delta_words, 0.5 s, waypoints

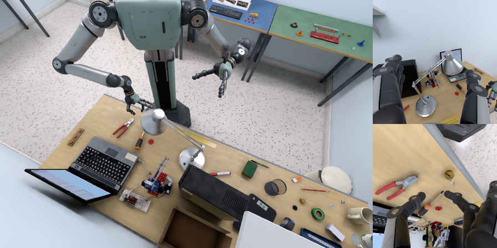R -310 988 636, 15 95 -28, 90 -2 43, 38, tips 0 -29 145, 23 103 129, 0 27 147, -23 101 131. L 113 580 526, -67 7 -74, -73 13 67, 126, tips 0 76 145, 23 -74 147, 0 -74 147, -23 -74 147. Base. Camera 1073, 2 88 48, 100 -3 0

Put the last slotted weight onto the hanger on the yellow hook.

R left 162 up 23 near 81 tipaway 4 cw 32 tipleft 2 open 1t500500500i500500500m500500500r500502498 L left 1 tipaway 0 B500500500
